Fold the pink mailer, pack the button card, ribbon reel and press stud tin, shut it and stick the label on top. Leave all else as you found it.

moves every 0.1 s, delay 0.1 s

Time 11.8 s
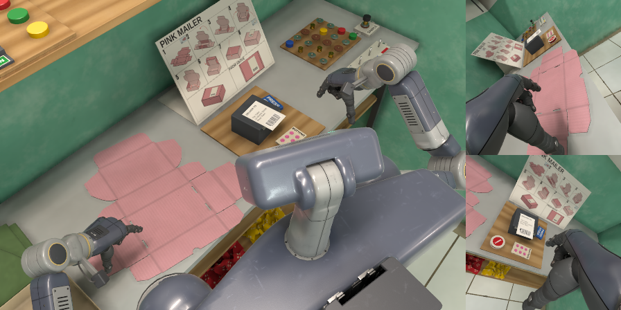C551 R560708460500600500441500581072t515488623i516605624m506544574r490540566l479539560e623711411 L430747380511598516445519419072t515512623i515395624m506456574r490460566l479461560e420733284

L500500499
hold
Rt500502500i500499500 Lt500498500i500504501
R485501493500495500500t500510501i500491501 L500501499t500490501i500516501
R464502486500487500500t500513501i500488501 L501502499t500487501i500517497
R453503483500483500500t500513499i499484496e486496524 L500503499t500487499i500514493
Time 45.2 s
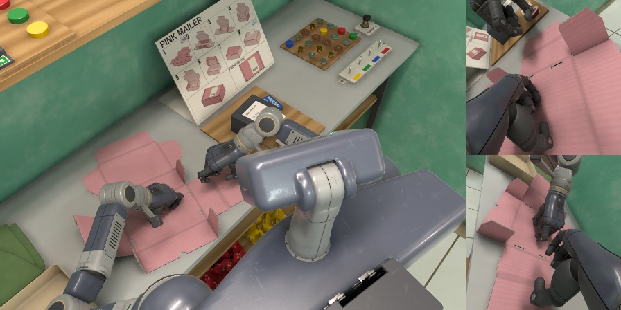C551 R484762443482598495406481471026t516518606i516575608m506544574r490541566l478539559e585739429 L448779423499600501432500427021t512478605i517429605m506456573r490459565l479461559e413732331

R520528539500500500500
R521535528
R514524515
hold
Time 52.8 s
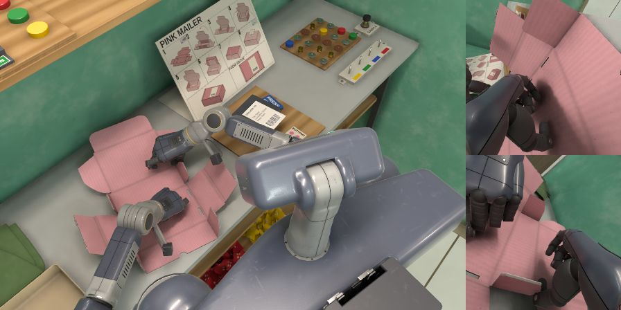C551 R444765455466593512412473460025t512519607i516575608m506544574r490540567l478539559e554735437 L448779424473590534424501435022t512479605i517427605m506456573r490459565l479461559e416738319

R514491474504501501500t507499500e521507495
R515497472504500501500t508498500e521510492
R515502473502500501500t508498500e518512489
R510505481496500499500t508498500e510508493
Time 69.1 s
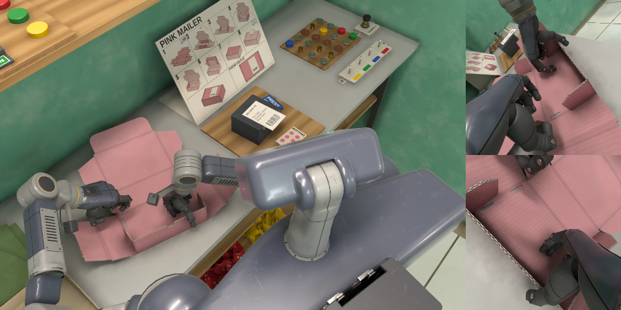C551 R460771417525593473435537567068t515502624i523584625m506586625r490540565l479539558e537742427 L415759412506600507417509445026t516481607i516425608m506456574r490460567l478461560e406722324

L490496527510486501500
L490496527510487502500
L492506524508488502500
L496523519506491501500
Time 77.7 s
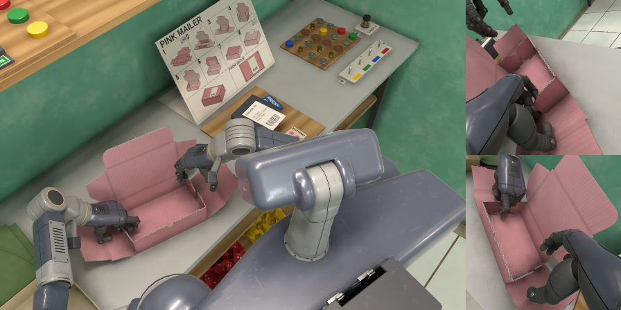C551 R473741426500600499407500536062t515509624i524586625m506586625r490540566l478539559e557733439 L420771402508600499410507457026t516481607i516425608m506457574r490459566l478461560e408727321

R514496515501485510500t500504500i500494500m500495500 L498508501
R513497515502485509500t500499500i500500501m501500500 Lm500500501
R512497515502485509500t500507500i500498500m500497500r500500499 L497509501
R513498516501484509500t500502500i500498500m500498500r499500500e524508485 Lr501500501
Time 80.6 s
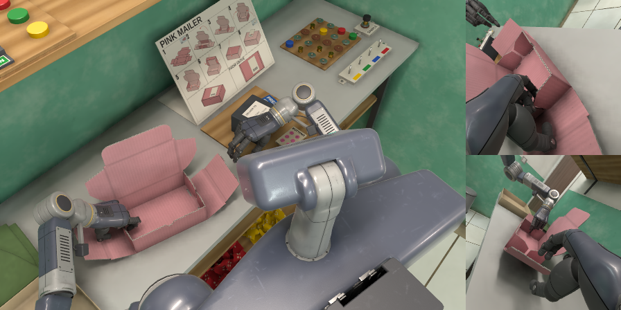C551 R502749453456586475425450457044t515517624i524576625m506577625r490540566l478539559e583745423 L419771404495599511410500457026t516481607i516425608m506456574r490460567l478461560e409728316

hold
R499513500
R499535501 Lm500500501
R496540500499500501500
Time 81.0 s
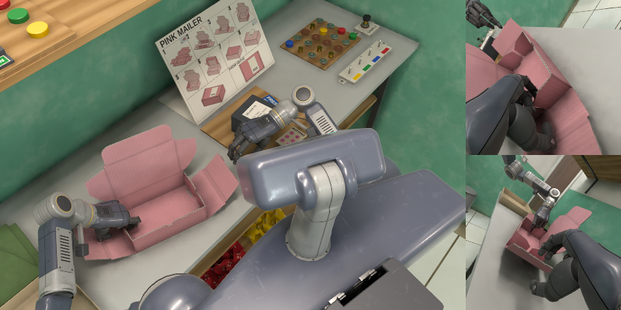C551 R502754453456586475425450457044t515517624i524576625m506577625r490540566l478539559e583746422 L419771404495599511410500457025t516481607i516425608m506457574r490460566l478461560e409728316

R491526496498500503500 Lr501499500
R487509493498500504500
R484497491498500504500e496503497
R479489488498500503500e496501500
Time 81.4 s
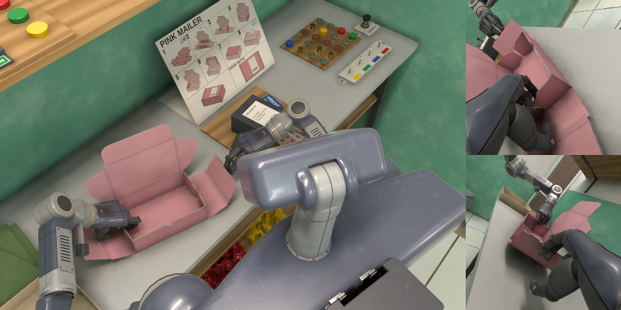C551 R498762451452583473428444459044t515517624i524576625m506576625r490540566l478539559e580751418 L419771404495599511410500457025t516481607i516425608m506457574r491459565l478461560e409728316

R472483484e493500503 Lm500499501r500500502
R467484481
R467491481500500500500 Lm500499502r499500502
R469496482499500502500m500501501
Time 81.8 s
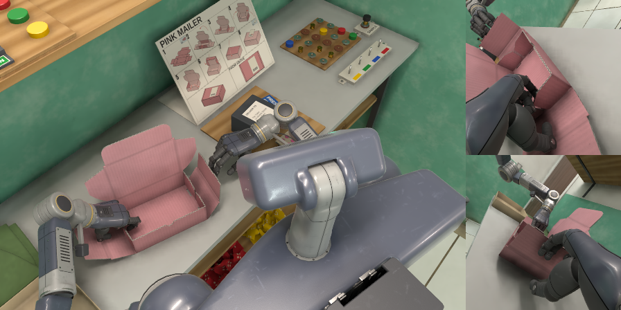C551 R486756444450582471429442459044t515517624i524576625m506576625r490540566l478539559e577751419 L419771404495599511410500457026t516481607i516425608m506457574r491460565l478461560e409728316

R471499483499500502500
R474502485499500502500 Lr500500502
R478504487e493502500
R481506489501500499500
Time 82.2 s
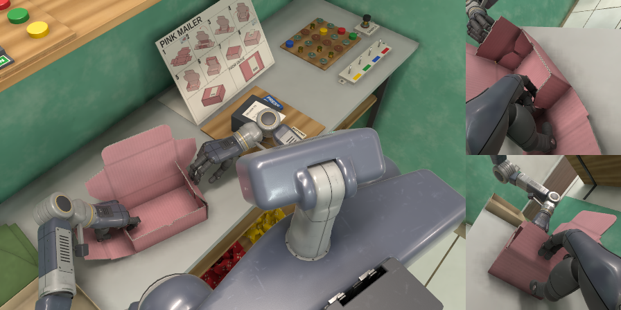C551 R474756437448580470431440460044t515517624i524576625m506577626r490540566l478539559e571753418 L419771404495599511410500457026t516481607i516425608m506456574r490460566l478461560e409728316

R482507490503500496500m499500500 Lr500500502
R484507490503500494500
R487508492504500492500m500503501
R490509494505500492500m500503501
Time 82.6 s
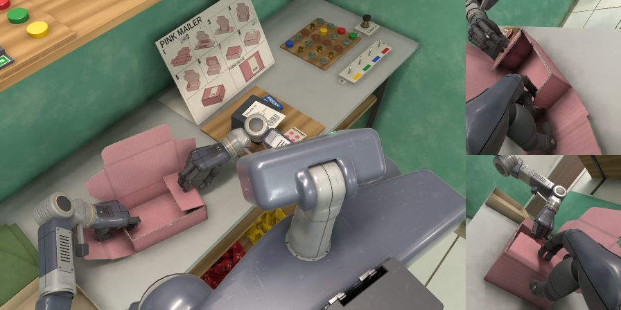C551 R467759433453584473427446458043t515517624i524576625m506575625r490540566l478539559e569752420 L419771404495599511410500457026t516481607i516425608m506456574r490460566l478461560e409728316

R493509496504500493500m501503501
R495513497503500494500
R496520498503500494500
R495523497505500492500 Lm499501501r501499502
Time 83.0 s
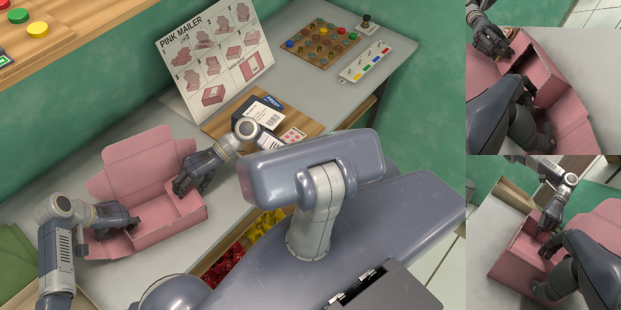C551 R464764432462590478422456455046t515516624i524576625m506578626r490540566l478539559e567750423 L419771404495599511410500457026t516481607i516425608m506456574r490460566l478461560e409728316

R495520497507500489500t500502501m500499500e496492510
R495517497508500486500t500505500i500498500m500498499
R495516496507500485500t500509500i500496500m500496499r500500502l501500498
R496514496504500488500t500509499r500500502
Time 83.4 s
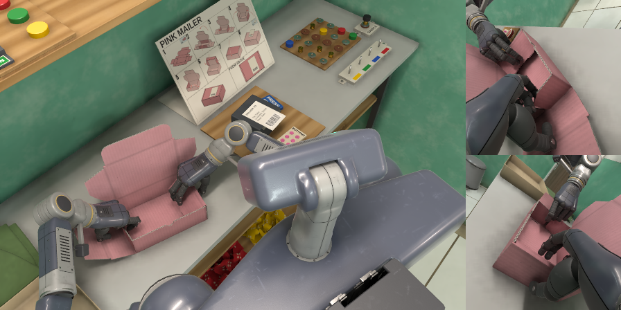C551 R463769432477597489416475452046t515515625i524576625m507577625r490541559l478539559e565747427 L419771404495599511410500457025t516481607i516425608m506457574r491460566l478461560e409728316

R497513497501500493500m500497500r500500502l501500497 Lm500499502
Rt500507499r500501501
R498510497t500505500m499500500l500500498 Lr499499501
Rt500504500i500501500m500501500r500500504l500501498
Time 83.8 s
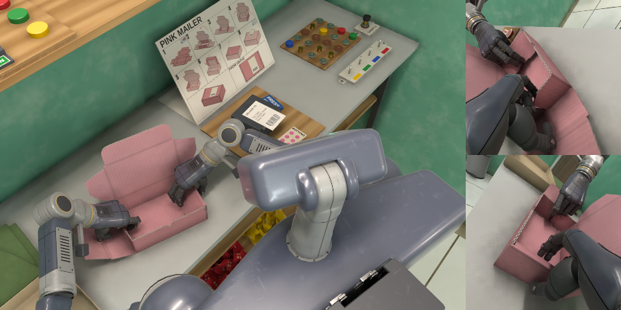C551 R463770432485599493414483452043t515516624i524574625m506574625r490542556l479539556e562744430 L419771404495599511410500457025t516481607i516425608m506457574r491460566l478461560e409728316

Rt500504500r500499505l500501499
Rt500504500m500501500r500498506l500500501 Lr500500502
R499508498499499499500t500506500r500498507
R499502498501499495500t501515498i499495499m500495499 Lm501499501
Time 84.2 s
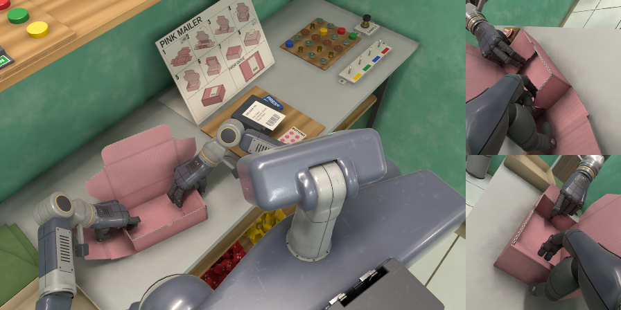C551 R463770432485599493414483451046t515514625i524575625m506575625r490542556l478540555e562744430 L419771404495599511410500457025t516481607i516425608m506457574r490460566l478461560e409728316

R500496499503500490500t501520497i499493499m500493499r500499505l501500500
R500493499505500487500t501521496i499492498m500493498l501501499
R501491499508500485500t502522495i500492498m500493498r499500500l501501498
R501494500508500484500t502522495i500492499m500493498r499500499
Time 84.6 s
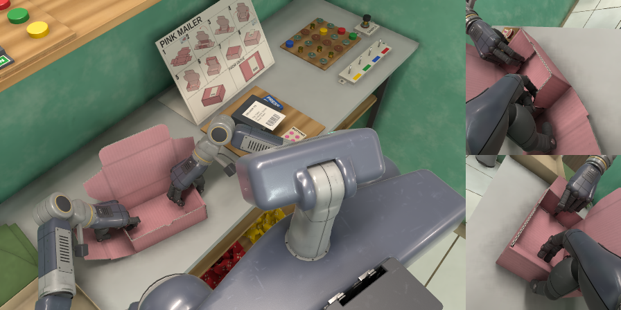C551 R464769432501600501413501450035t515520624i523570624m506570624r490541560l479540555e558738435 L418771404495599511410500457026t516481607i516425608m507456574r490460566l478461560e409728316

R501497501508500485500t502520495i500492499m500493499e479475514
R502499501507500487500t502520495i499492499m500494499r500500499l500500499
R502500501506501490500t502520495i499492499m500494499
R503501501503501494500t502520494i499491498m499492498l500500499 L500508500m499500502r501500501
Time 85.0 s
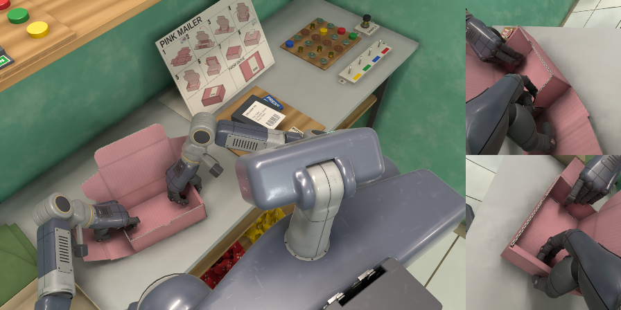C551 R465767432522597513416525452024t515527624i523566624m506566623r490542559l479541554e550728441 L418771404495599511410500457026t516481607i516425608m507456574r490460566l478461560e409728316

R503501502501500497500t502521493i499490497m499490497r500501499
R504501503t502521493i499489497m499490497l500500499
R505500503t502522492m500489497 Lr500500502
R506500503t503523492i499489497r500500499l500501499
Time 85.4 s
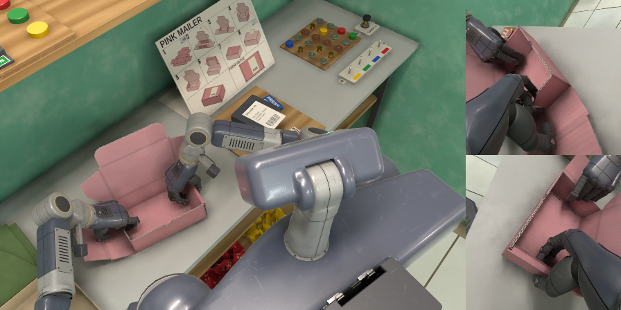C551 R465767433525596515417529452022t515528624i523565624m506566623r490542558l478541553e548727442 L418771404495599511410500457026t516481607i516425608m506457575r491460565l478461560e409728316

hold
R505501502t502524491i498487496m499488496 Lm499500501
R504500502
Rt503526490i498484495m499485495r500501499l501500499 Lm500500501r500499503
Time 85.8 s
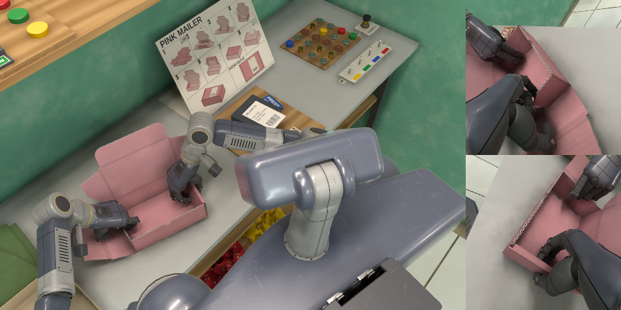C551 R466767433525596515417529452017t515532623i523563624m506564623r490543557l478542552e549727442 L418771404495599511410500457026t516481607i516425608m506457574r490461565l478461560e409728316

hold
hold
Rt503527489i498487496m500488496
hold
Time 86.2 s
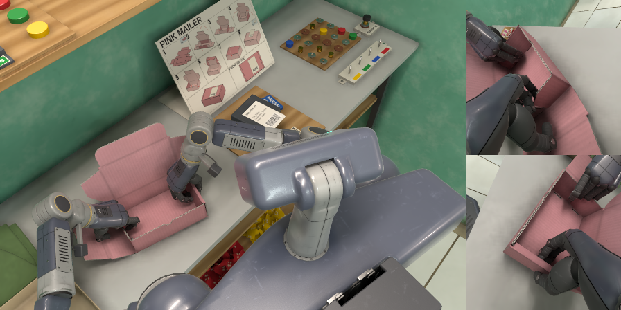C551 R467767433526595515418530452010t515533623i523559624m506559623r490544556l478542551e548727442 L418771404495599511410500457026t516481607i516425608m506457574r490460566l478461560e409728316

Rt503528488i498487495
Lr499499502
Lm500500501
hold
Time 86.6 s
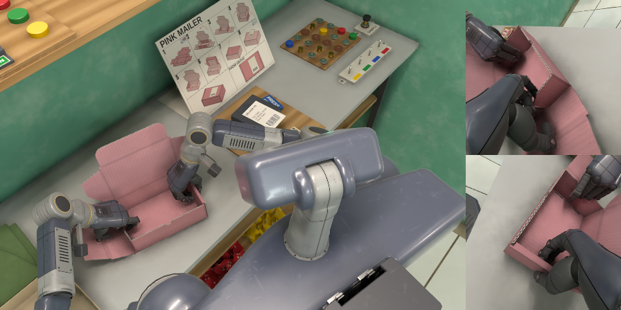C551 R467767433527595516418531452007t515534623i523556624m506557623r490544556l478542551e548726442 L418771404495599511410500457026t516481607i516425608m506457574r490460566l478461560e409728316

Ri498490496
hold
hold
R503499502495501508500t502524490i499492497m499493497
R504498502491501515500t501519493i500494498m499496498 Lr501499502
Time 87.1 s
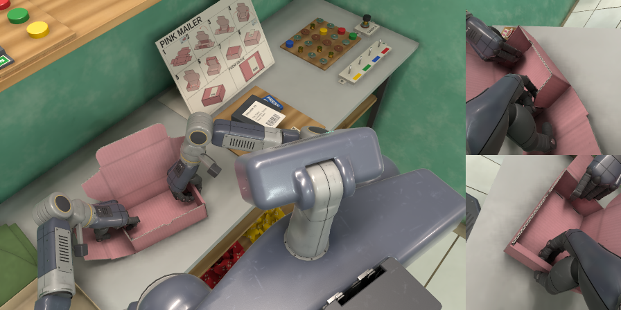C551 R467767433526595515418530452007t515534623i522556624m506556623r490544556l478542551e548726442 L418771404495599511410500457026t516481607i516425608m506457574r489460566l478461560e409728316

R505498503490501518500t500516494i500497499m500499499
R504498504490502518500t500514495i501500500m500501500
R503501503491502515500t500511497m500501501 Lr500499502
R502505502493501512500t500508498e517516487
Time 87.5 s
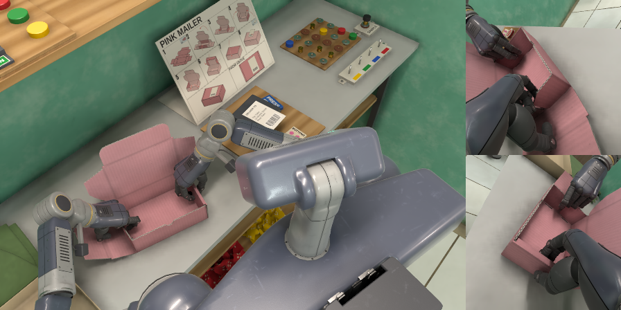C551 R467767434502600502413503450007t515534623i523557624m506557623r490544556l478542551e559735437 L419771404495599511410500457026t516481607i516425608m506457574r490460566l478461560e409728316

R501511501495500507500t499507498i500499500
R500515500t499509497i499498500m500498499
R500520500t501510497i499498500 Lr500500501
R501525500
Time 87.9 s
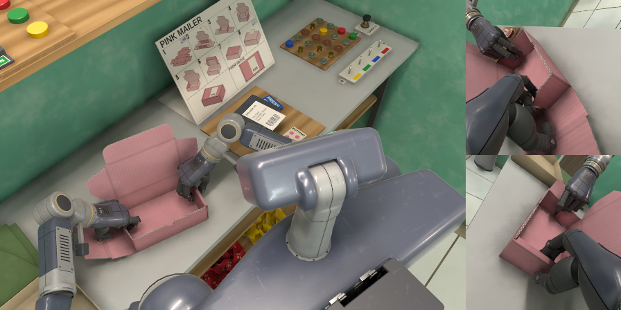C551 R467769434492600498414493450009t515532624i523556624m506556624r490544555l478542551e563740434 L419771404495599510410500457026t516481607i516425608m506456574r490459567l478461560e409728316

R502528500
R502529500t500511497 Lm499500500
Lr500501500
hold
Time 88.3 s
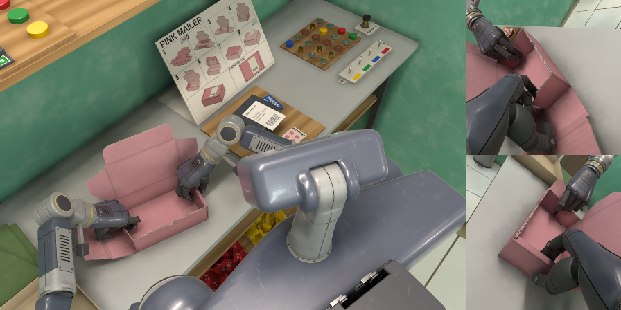C551 R466770434491600501414493449010t516530624i523555624m506556623r490543553l478542551e563740433 L419771404495599510410500456026t516481607i516425608m506456574r490459567l478461560e409728317

Lm500500501
R504527501
Rt499513497
Rt499511498i500502501m500502501r500499502
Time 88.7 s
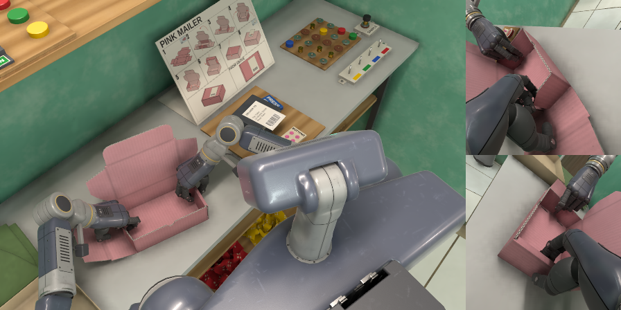C551 R466770434492600501414494449011t516529624i523555624m506556623r490543553l478542551e563740433 L419771403495599510410500456026t516481607i516425608m506456573r490460566l478461560e409728317

R504527501t499503499i501509501m501509502r500499506l501499503 Lm500501502
Rt499493500i501518501m501517502r500498510l501498507
Rt499489499i501517500m501518501r500498511l501499505
Rt499489499i500513500m500512500r500498512l500499503
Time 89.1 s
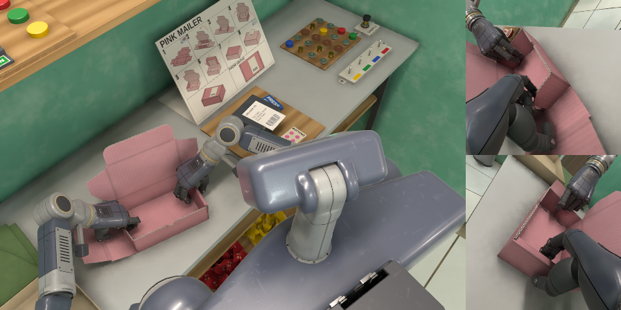C551 R466770434491600501414493449027t516525625i524567625m506568625r491541552l479540555e563740433 L419771403495599510410500456026t516481607i516425608m506457574r490460566l478461560e409728317

Rt499493500r499499514l500500502 Lm501500502r499499500
Rt500498500r499499516
Rr499500518
R505523502r500500519l500500502
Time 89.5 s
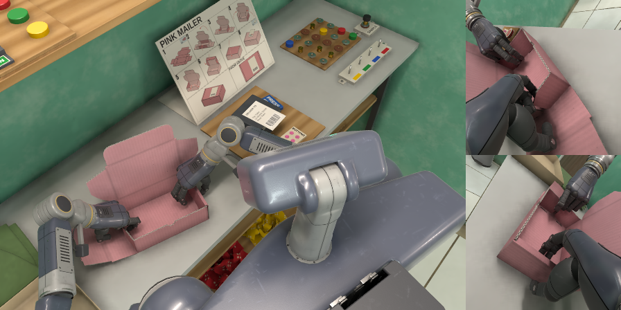C551 R466770434491600501414492450044t515516624i523576625m506576625r490540552l478540558e563741433 L419771403495599510410500457026t516481607i516425608m507457574r489460566l478461560e409728317

R504517501r500501520
R503510501r500502520 Lr501500501
R501501500496500495500r500503518l501499500 Lm499500502
R499489499497500494500r499503517
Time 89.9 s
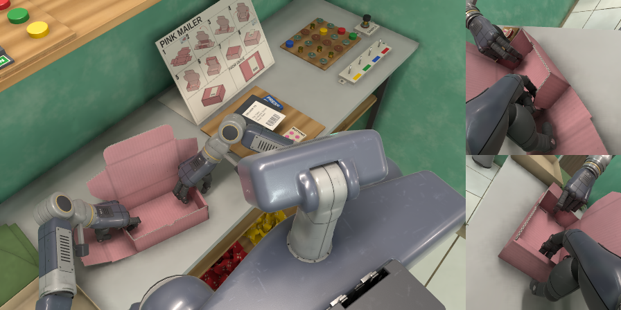C551 R468768434492600500414493450044t515517624i523576625m506576625r490539563l478540560e564741433 L419771403495599510410500457025t516481607i516425608m507457574r490460566l478461560e409728317

R496472498499500493500r499505514l501500500e487477518
R495458497501500494500r499502505e485470522
R496455496r500499494e486473518 Lm500499502
R497464495500503499500r501497490e490481511
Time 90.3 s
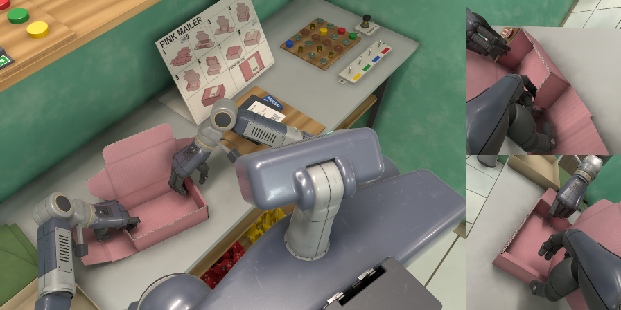C551 R466754433500600501413500450044t515517624i523576625m506576625r489543578l479539560e559732440 L418771404495599511410500457025t516481607i516425608m506457574r490460565l478461560e409728316

R497481494500509498500
R499494492500514497500 Lr500500502
R499497491501516497500r500500498 Lr500500503
R499497492501516497500r500500498
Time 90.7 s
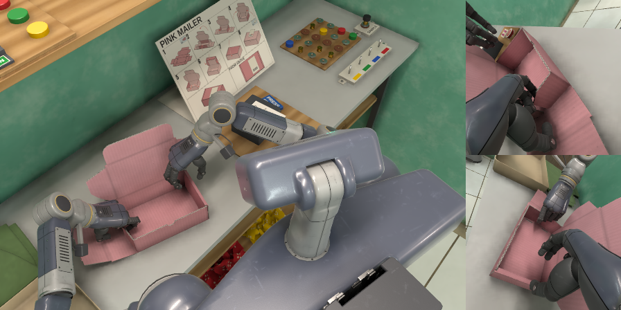C551 R465746430503600501407503464044t515517624i523576625m506576625r490541569l479539560e556727443 L418771404495599510410500457026t516481607i516425608m506457575r490460565l478461560e409728316

R499497492501516497500r500500498 Lr499499503
R499497492501516497500
R499497492501515496500r500499499 Lm499500501
R500498493500512497500e494493503
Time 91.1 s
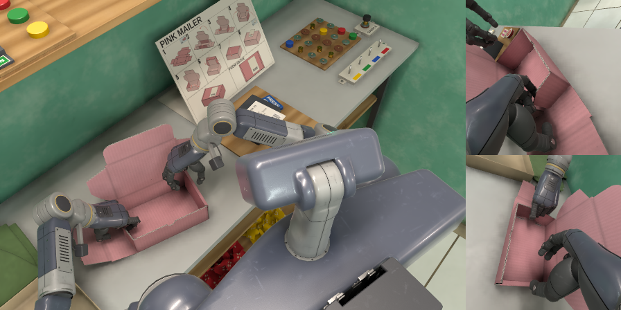C551 R465745427508600501401508488044t515517624i523576625m506576625r490541567l479539560e555726443 L418771404495599510410500457026t516481607i516425608m506456575r490460566l478461560e409728316

R500500496500506499500r500500499
R500500499500502500500
Lr501499502
hold
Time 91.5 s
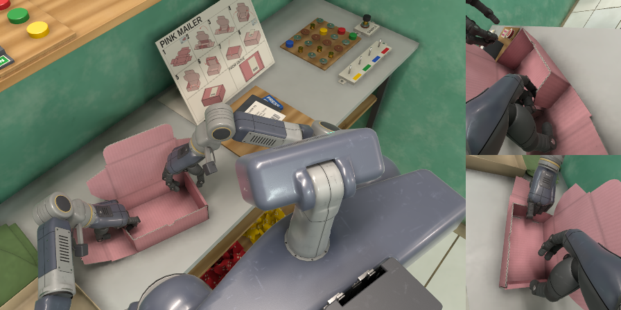C551 R465744425510599500401510497044t515517624i523576625m506576625r490540566l479539560e553724444 L418771404495599511410500457026t516481607i516425608m505457574r489460566l478461560e409728316

hold
R499504498499507497500t500494500i500507500m500507500 L501496500m501500501
R498507495498514495500t500489500i500512500m500512500 L501483500
R499507492498517494500 L497468499499500498500r499500500
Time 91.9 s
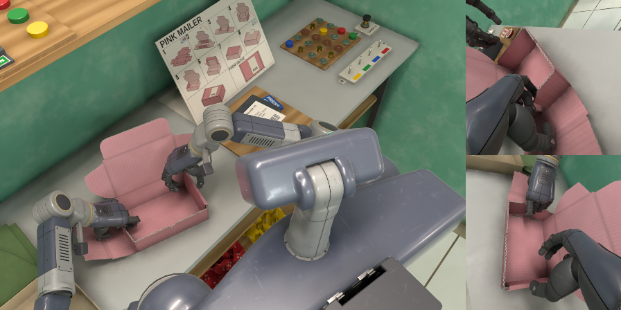C551 R465745425513599498401513504050t515514624i523580625m506580625r490540566l479539560e552724444 L418769404495599509410499457026t516481607i516425608m506457575r490459568l478461560e409728316

R500507490498517494500 L492460495501500496500m500500499r500500499e492483500
R500507491498517494500 L484468491503499491500r500500498e494488497
R499507492498517494500t500499500 L477480489504499486500e498496497
R498508493498516494500 L474488489504499484500r500501499
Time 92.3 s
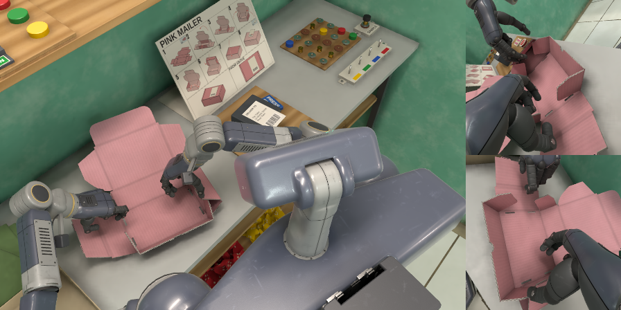C551 R464749421521597490407523529066t515506624i523588625m506588625r490540566l479539560e546723443 L413755401505599512411510456026t516481607i516425608m506457575r490459567l478461560e406722316

R498509493497516494500 L474492489504499484500
R499509493497517494500 L476494489505499485500
R500509493498517494500 L476494489505499485500
R500512493498517494500e489501496 L476494489504499485500
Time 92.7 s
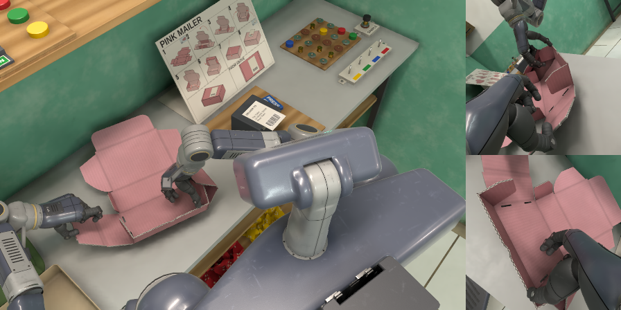C551 R463752417526594480420533551067t515506624i523588625m506588625r490540566l479539560e540724442 L402751397529594520417535457026t516481607i516425608m506457574r490460566l478461560e406723316

R500516494498516495500 L478495490504499486500
R499528497498512496500 L487497494502499491500
R499537500499508497500
R499533502
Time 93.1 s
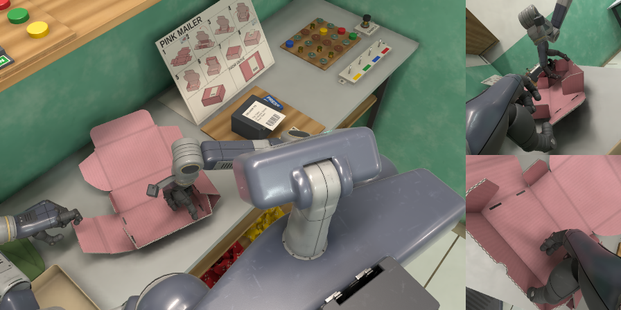C551 R462762415528592471436540565067t515506624i523588625m506588625r490540566l479539560e536726439 L395749394544586525425551457026t516481607i516425608m506457574r490460566l478461560e405721321

R500524503500501500500 L502499499500500501500
R503519501e506506498
R506516498
R507516497i501504501m500503501
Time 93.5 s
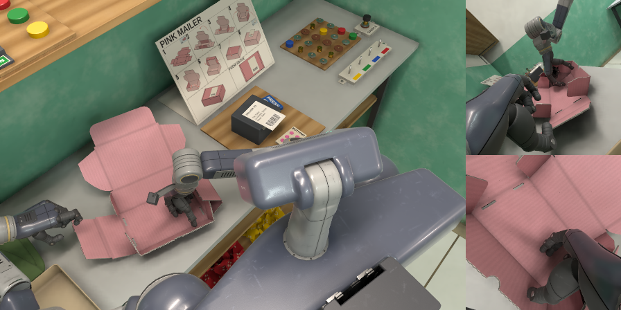C551 R462771417526592472437538567064t515506624i523584624m506585624r490540566l479539560e538731437 L395749393544587525425550458026t516481607i516425608m506457574r490460566l478461560e405721321

Ri501506501
Ri501507502m500506502
Ri501509502m500507502
Ri501510501m500508501
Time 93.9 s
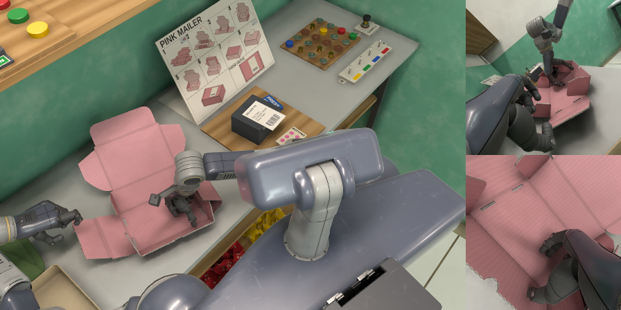C551 R461771417524593473436536568062t515506624i523582625m506583625r490540566l479539560e539731437 L395749393544587525425550458026t516481607i516425608m506457574r490460566l478461560e405721321

R508515496i501512501m500509501
Ri501513500m500510501 L501499501
Ri501513500m500510501 L502499501
Ri501514500m500510501
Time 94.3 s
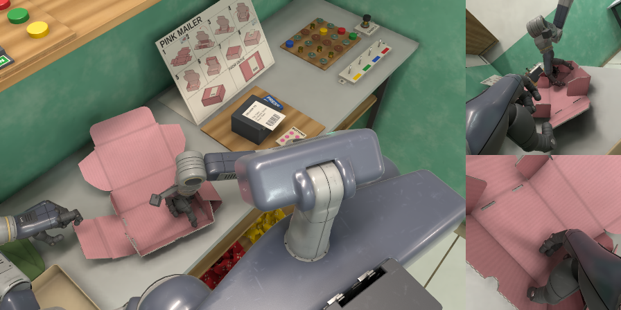C551 R462771417523594473436535568063t515506624i523583625m506585625r490540566l479539560e540731437 L395749393544587525425550458026t516481607i516425608m506457574r490460566l478461560e405721321

Ri501515500m500510501
Ri501516499m500511501
Rt500499500i501516499
R505510499i501517499 L509500507498499503500
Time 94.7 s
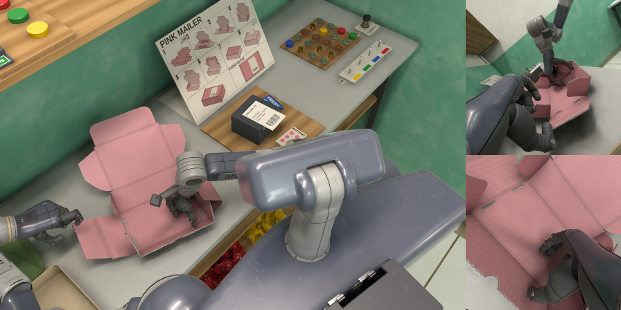C551 R462771416523594474435535568064t515506624i523584626m506587625r490540566l479539560e540731437 L396749393544587525425550457026t516481607i516425608m506457574r490460566l478461560e405721321

R504498501m500511501 L524501517494496507500e502506487
R504483499498500496500i501517498 L535501523492494510500
R505467493501500500500i501512497m500505500 L539499523492493511500
R507464487505500505500i500494500m500494499 L540499522493493511500
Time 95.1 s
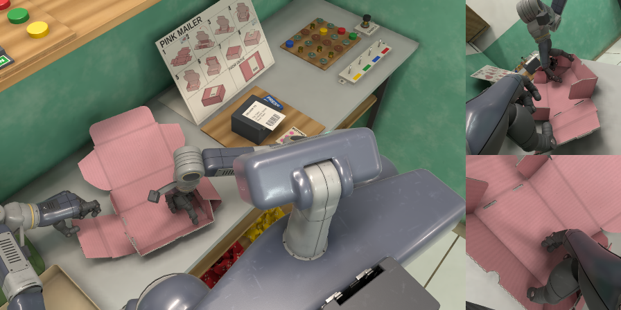C551 R463766416526592473437538567078t515505624i524601625m506597626r490540566l479539560e538730438 L406750401532593518422537449026t516481607i516425608m506457574r490460566l478461560e406723318

R509475485509500509500i499488501m500492499e501492504 L540499521493493511500e499498503
R509486486512500510500i499489501m500493499 L540501522492493511500e497492509
R508492488513500511500i500494500 L539502523492493511500e497490515
R507495488512500512500m500498500 L536508523493493511500e498491519
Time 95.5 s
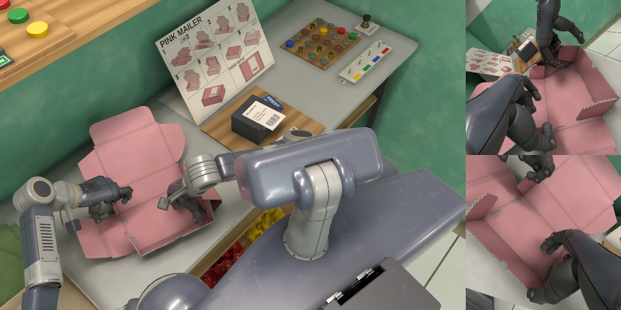C551 R465756411513598487433518572069t515505624i524590625m506589625r490540566l479539560e538727440 L422751411514599509424516437026t516481607i516425608m506457574r490460566l478461560e406723318

R508496487512500512500i500499500 L532516520494494510500
R509499485512500510500 L524525514495496507500
R511505482511500509500 L514535507497498504500
R509506484507499507500 L506541502e508517501
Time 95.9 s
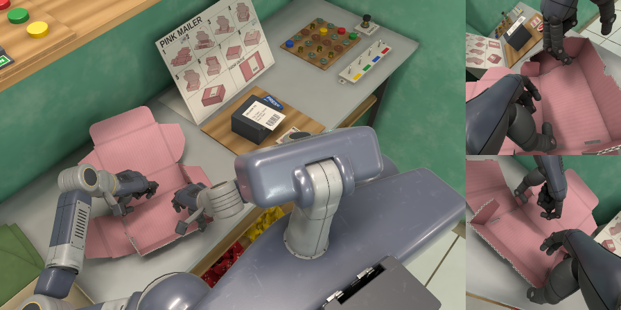C551 R468755406496600506432493573068t515505624i524588625m506588625r490540566l479539560e539728439 L434760418501600500428500431026t516481607i516425608m506457574r490460566l478461560e406721326

R504503491503499504500 L502542500e508518497
L500535499e508515498
L500524499e506511499
L500516499e504508498
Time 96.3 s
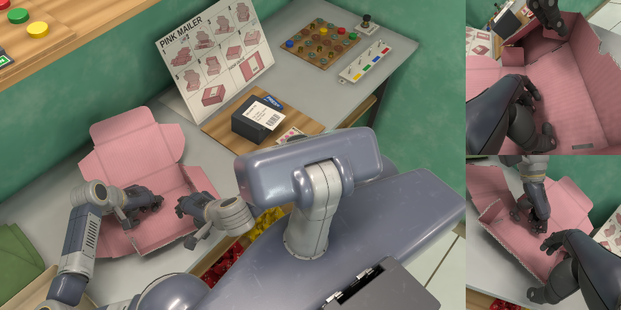C551 R469756403490599510432486572068t515505624i524588625m506588625r490540566l479539560e539730438 L434776419500600500428500431026t516481607i516425608m506457574r490460566l478461560e410728326

L498514497e503506497
L497511496
L497511496
L498511497499500500500
